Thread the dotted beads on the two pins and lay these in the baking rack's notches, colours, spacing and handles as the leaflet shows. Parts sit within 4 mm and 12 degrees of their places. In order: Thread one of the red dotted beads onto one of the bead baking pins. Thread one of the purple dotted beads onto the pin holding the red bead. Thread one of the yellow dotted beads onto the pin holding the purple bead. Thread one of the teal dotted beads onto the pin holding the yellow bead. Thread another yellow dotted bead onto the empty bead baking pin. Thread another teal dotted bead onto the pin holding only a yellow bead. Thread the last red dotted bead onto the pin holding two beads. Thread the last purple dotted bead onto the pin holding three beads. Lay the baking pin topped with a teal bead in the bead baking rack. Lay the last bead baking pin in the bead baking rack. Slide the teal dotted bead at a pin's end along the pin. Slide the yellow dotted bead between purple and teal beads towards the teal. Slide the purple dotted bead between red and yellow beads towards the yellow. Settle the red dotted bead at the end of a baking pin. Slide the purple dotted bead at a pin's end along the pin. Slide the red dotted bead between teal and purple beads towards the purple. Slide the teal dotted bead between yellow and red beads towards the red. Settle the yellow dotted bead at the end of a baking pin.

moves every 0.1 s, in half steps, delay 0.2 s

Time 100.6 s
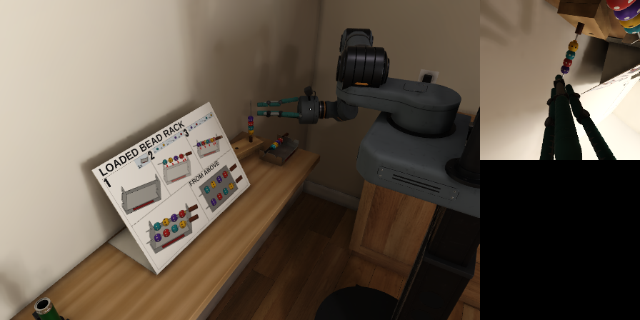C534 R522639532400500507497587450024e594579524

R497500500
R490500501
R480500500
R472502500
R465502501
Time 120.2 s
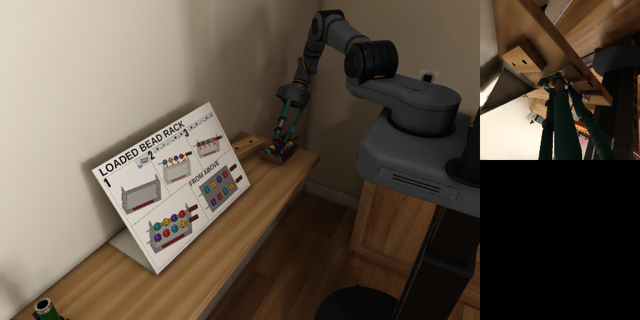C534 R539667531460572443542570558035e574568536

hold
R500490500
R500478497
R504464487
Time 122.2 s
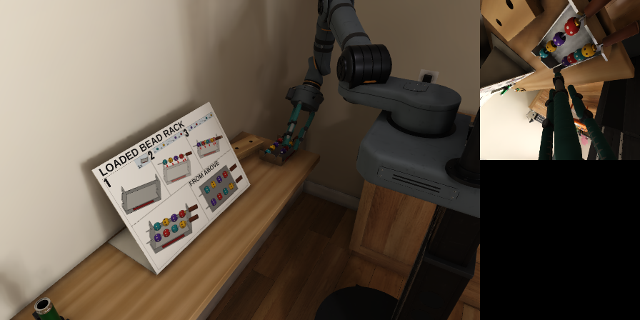C534 R544659508460572443542569559035e575551526

R481528524
R489530517
R496524510
R500518503
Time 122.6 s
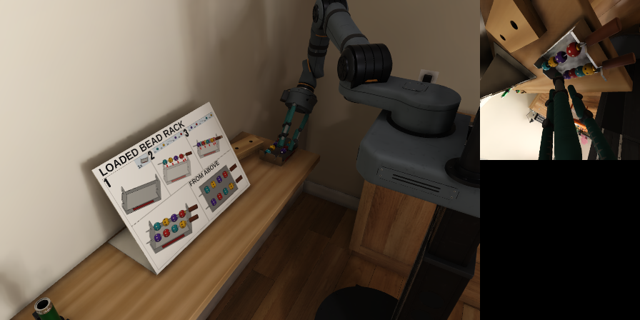C534 R540664513460572443542570558035e572557528

R500510500
hold
hold
hold
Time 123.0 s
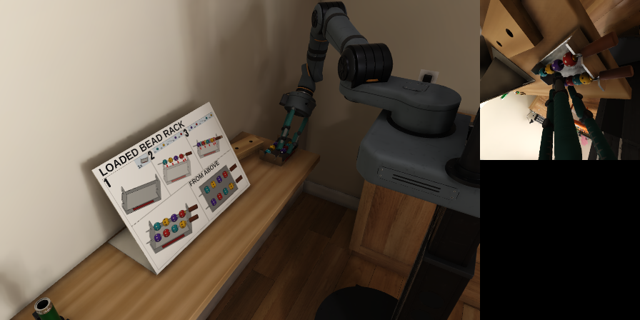C534 R540667514460572443542570558035e572561530

hold
R500500500500500500487
hold
hold
hold
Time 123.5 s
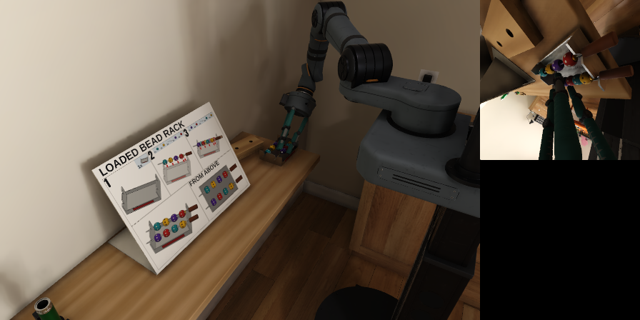C534 R540667514460572443542570558030e572560529

R499500499
R496500493
R489498486
R482498476
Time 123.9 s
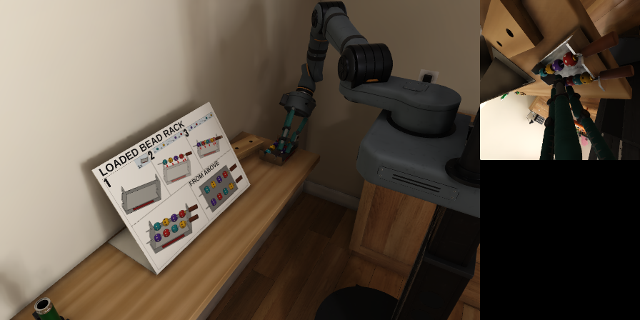C534 R540667514460572443542570558024e572560529

R478500469
R482500473
R486500480
R493500490
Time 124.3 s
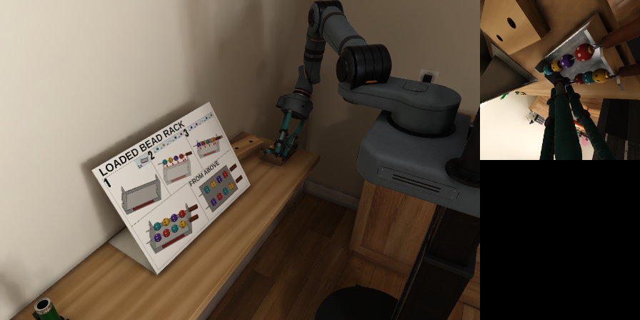C534 R536667508460572443542570558024e569559527

R497500497500500500511
hold
hold
hold
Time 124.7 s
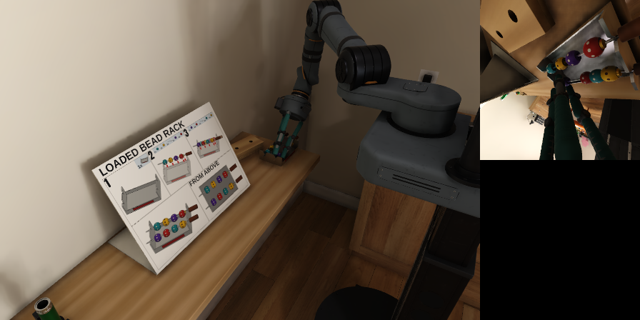C534 R535667506460572443542569559029e567558526

R501500501
R506496506
R508494511
R515494524
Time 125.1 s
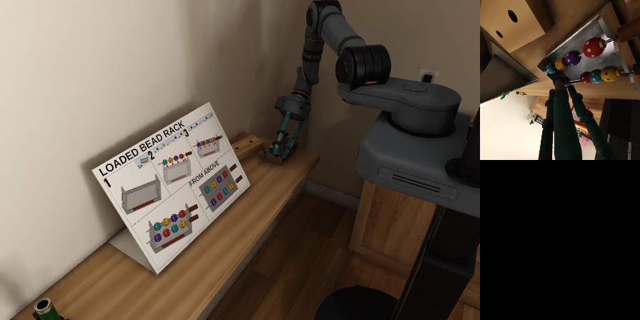C534 R535667506460572443542569559035e567558526

R525494534
R529500538
R528506537
R520508528
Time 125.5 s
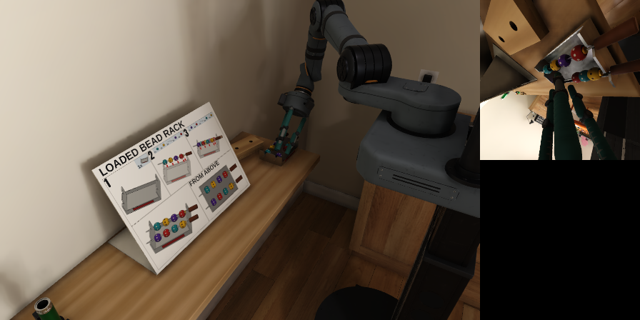C534 R539666512460572444542569559035e570558528

R511508517
hold
R500502503
R500500503500502500487
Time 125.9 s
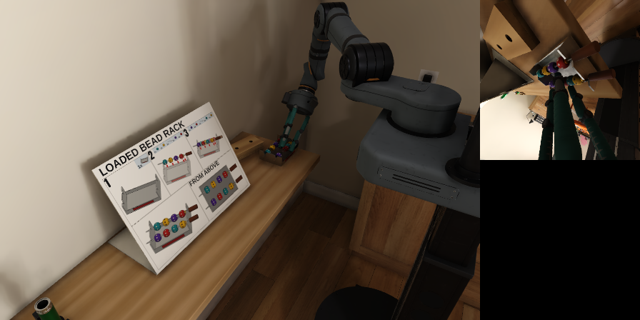C534 R543667517460572443542570558035e574561531

hold
hold
hold
hold
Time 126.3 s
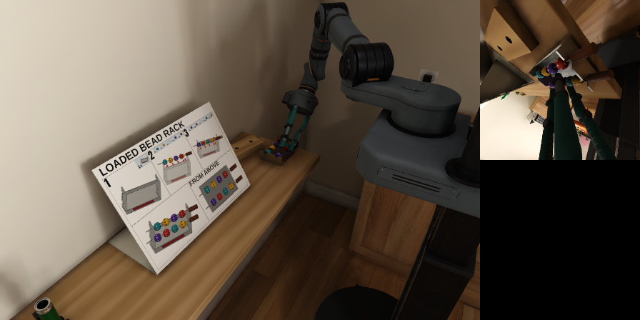C534 R543667518459572443542570558029e575562531

hold
R500500497
R497498494
R493498490
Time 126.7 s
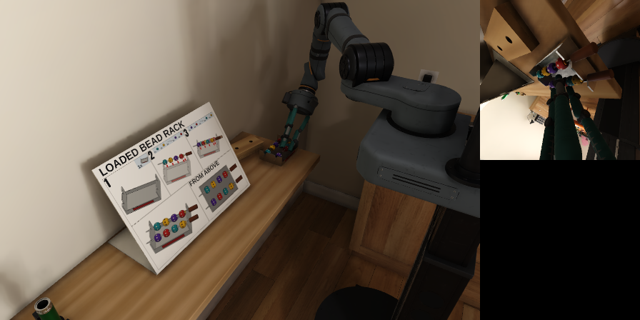C534 R543667518459572443542570558025e575562531

R487500484
R485500479
R486500480
R490500487
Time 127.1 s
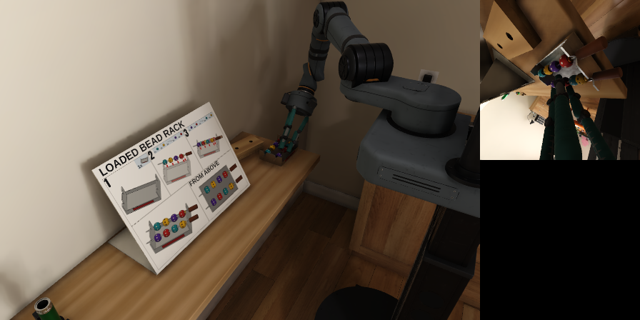C534 R541667515459572444542570558025e573561530

R496498493
R499500499500500500510
hold
R500500500
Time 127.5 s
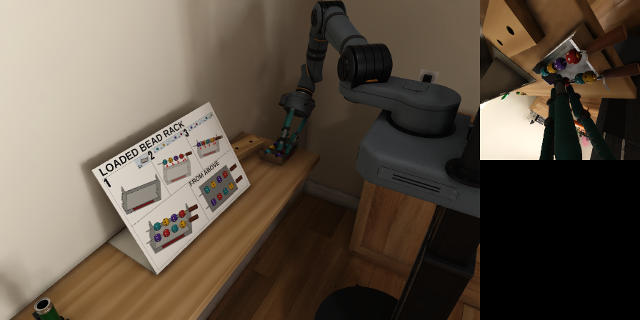C534 R539667512459572444542570558025e571560529

hold
hold
hold
hold
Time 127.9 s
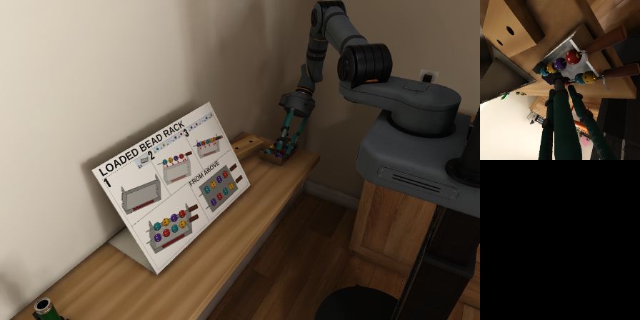C534 R539667512459572444542570558035e571560529

hold
hold
R504496507
R511494517
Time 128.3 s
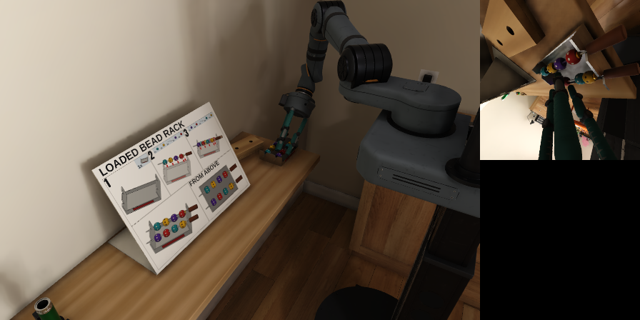C534 R539667512459572444542570558035e571560529

R522496531
R529500538
R525504534
R515508521
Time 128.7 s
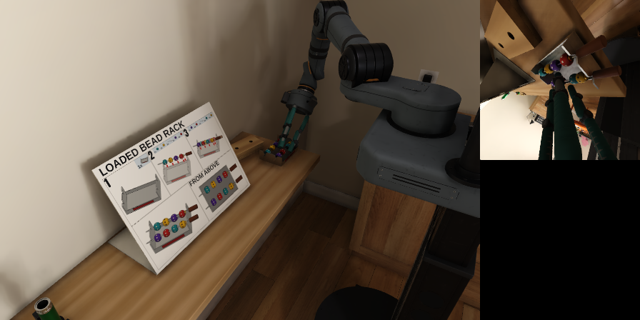C534 R542666517459572444542569558035e574560530

R507506510
hold
hold
R500500500500500500487
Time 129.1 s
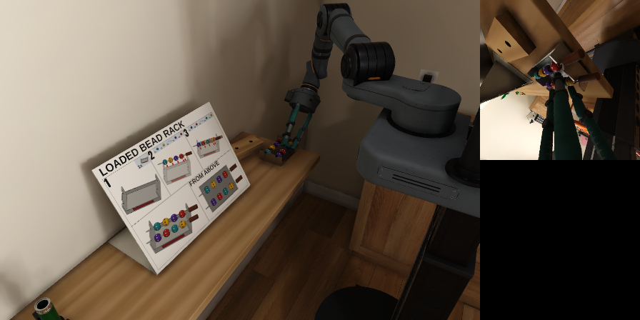C534 R545667521459572443542570558035e577563533

hold
hold
hold
R499500499
R496500496
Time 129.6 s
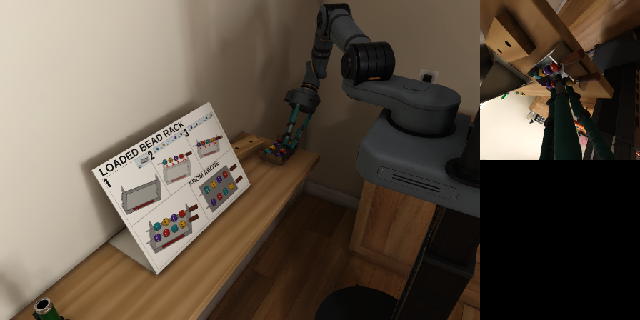C534 R545667521459572443542570558025e577563533

R493498490
R492498489
R492500489
R494500491
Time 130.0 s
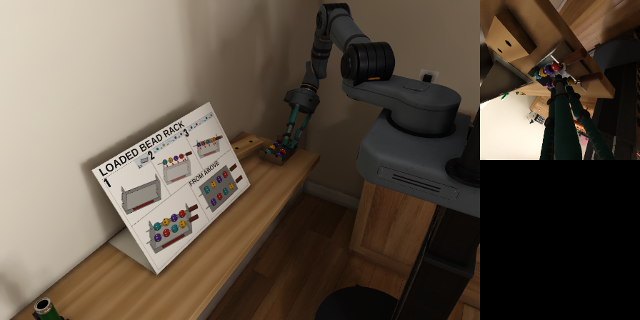C534 R544667520459572443542570558024e576562533

R499500499500500500510
hold
R500500500
hold
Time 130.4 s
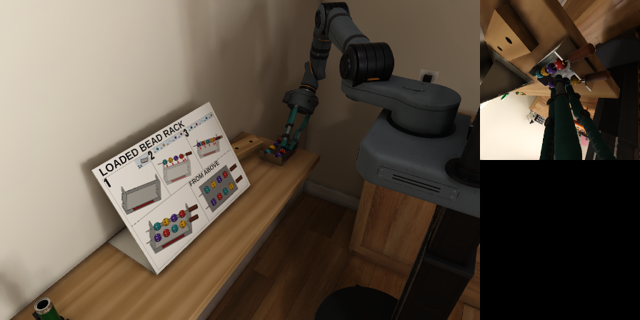C534 R543667518459572444542570558026e575561532

hold
hold
hold
R504496504
R508496511
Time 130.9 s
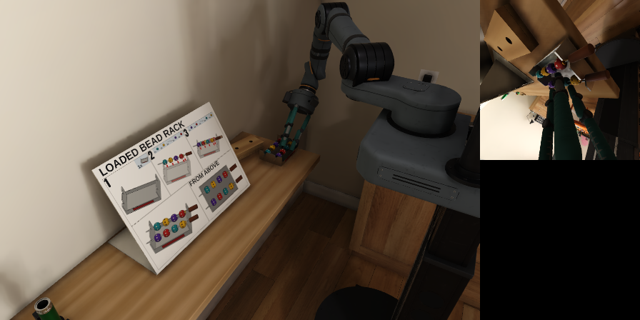C534 R543667518459572443542570558035e575562532

R515498521
R520500526
R517502523
R511506514
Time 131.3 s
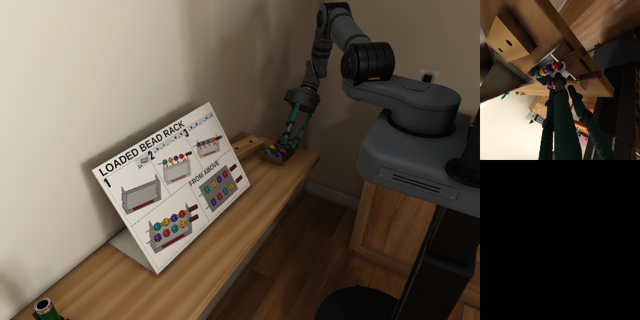C534 R546667522460572443542570558035e577562533

hold
hold
hold
R500500500500500500487
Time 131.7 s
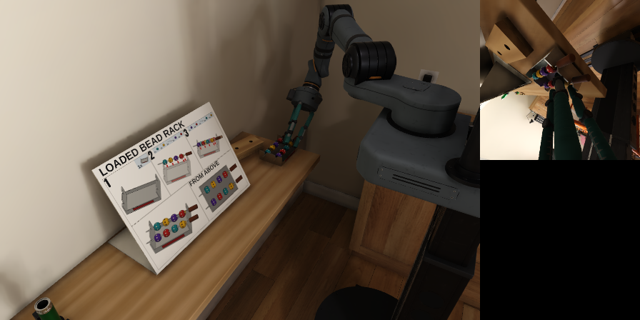C534 R548667524459572443542570558035e579564534

hold
hold
hold
hold
hold
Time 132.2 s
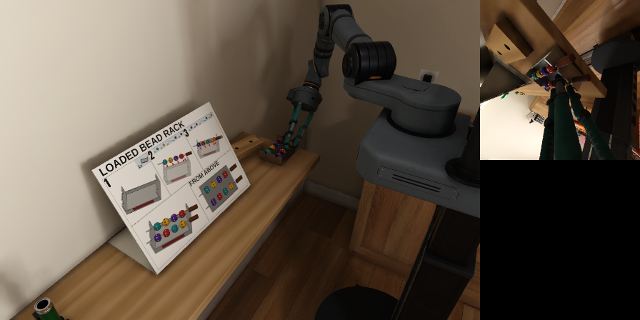C534 R548667524459572443542570558024e579564534

R501500501
R501498504
R503498506
hold
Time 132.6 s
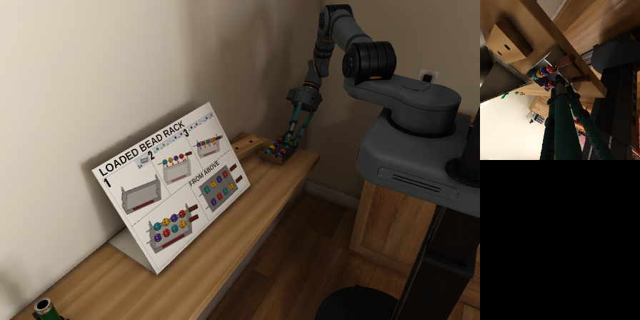C534 R548667524459572443542570558024e579564534

R500500500500500500511
hold
hold
hold
